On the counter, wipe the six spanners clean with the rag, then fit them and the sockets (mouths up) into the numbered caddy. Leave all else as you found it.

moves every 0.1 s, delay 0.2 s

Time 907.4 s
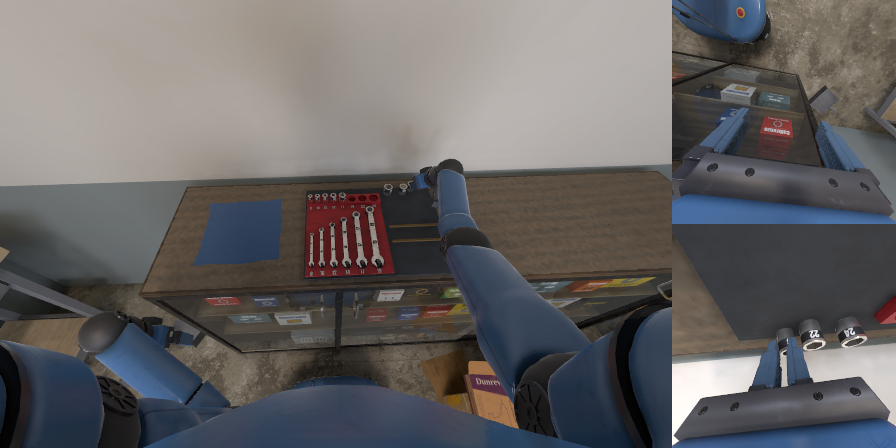C552 R581674431485582556403499475014e572614321 L387687290499599512400500496094e451654241

hold
hold
hold
R500501501500500500500
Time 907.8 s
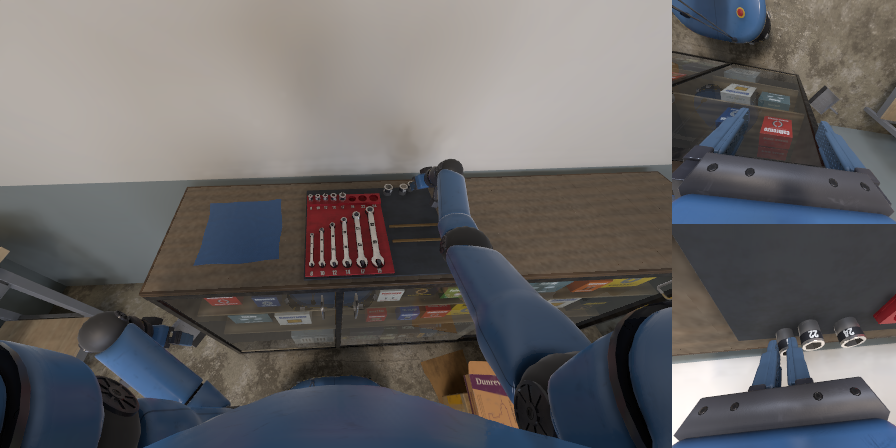C552 R581674431485582556403499475014e572614322 L387687290499599512400500496094e451654241

hold
hold
hold
R501499500500500500507
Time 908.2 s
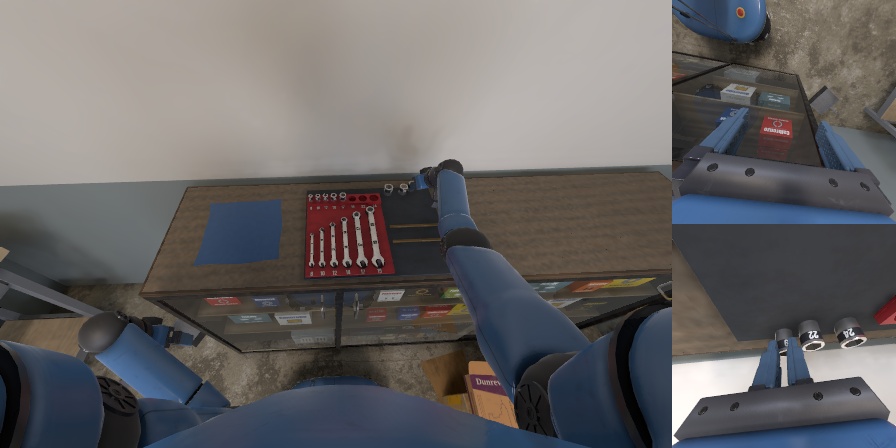C552 R581674431485582556403499475014e572614321 L387687289499599512400500496094e451654240

hold
R500500501
hold
hold
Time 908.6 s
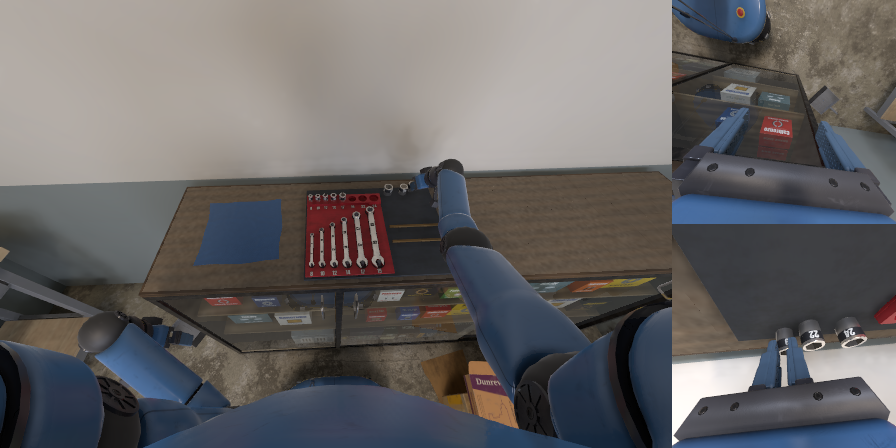C552 R581674431485582556403499475021e572614321 L387687289499599512400500496094e451654240

R500498497
R500497494499500500517
R500493493
R501489494
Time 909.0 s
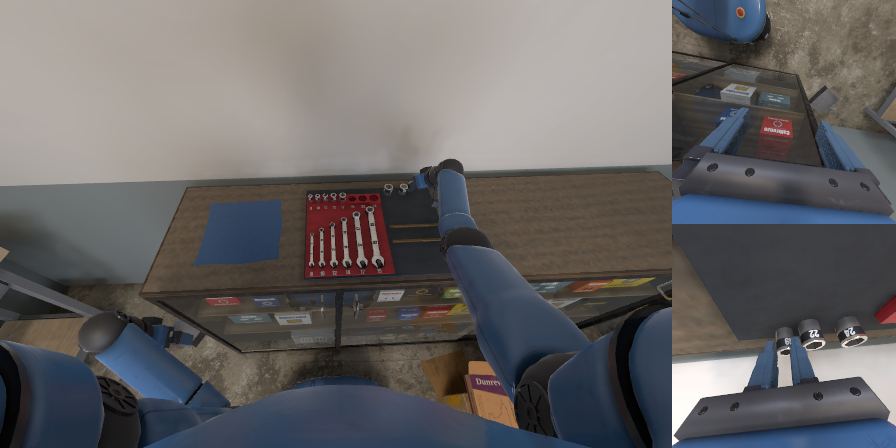C552 R581674430485582555403499475028e572616320 L387687289499599512400500496094e451654240

R501488494
R500487495
R499491496
hold
